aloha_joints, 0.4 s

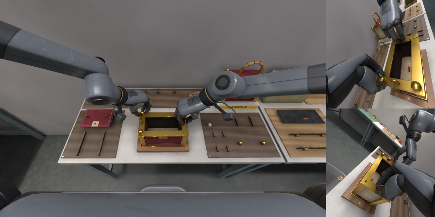R joints 96 78 -122 121 -43 27 107, 394 -88 926, 0 1 -100, 0 100 1, 0, tips 16 37 123, 24 54 125, 6 52 123, -14 42 57. L joints 123 65 -139 122 -102 9 -144, 436 90 931, 0 0 -100, -66 75 0, 15, tips 16 -31 123, 25 -65 125, 6 -60 124, -14 -42 56. Torso joints 661. Base. Head 0 55. Camera 122 1 1405, 57 0 -82, 0 -100 0
[2.142, 1.136, -2.428, 2.130, -1.780, 0.155, -2.515, 0.15, 0.016, -0.031, 0.123, 0.025, -0.065, 0.125, 0.006, -0.060, 0.124, -0.014, -0.042, 0.056, 1.676, 1.357, -2.125, 2.105, -0.752, 0.464, 1.871, 0.00, 0.016, 0.037, 0.123, 0.024, 0.054, 0.125, 0.006, 0.052, 0.123, -0.014, 0.042, 0.057, 0.661, 0.000, 0.000, 0.000, -0.001, 0.960]

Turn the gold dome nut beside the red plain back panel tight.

[1.925, 1.222, -2.040, 2.270, -2.191, 0.705, -1.776, 0.23, 0.016, -0.028, 0.123, 0.025, -0.069, 0.125, 0.006, -0.065, 0.124, -0.013, -0.043, 0.056, 1.669, 1.354, -2.126, 2.100, -0.753, 0.464, 1.863, 0.00, 0.024, 0.074, 0.103, 0.022, 0.028, 0.110, 0.006, 0.036, 0.113, -0.013, 0.042, 0.057, 0.661, 0.000, 0.000, 0.000, 0.001, 0.960]
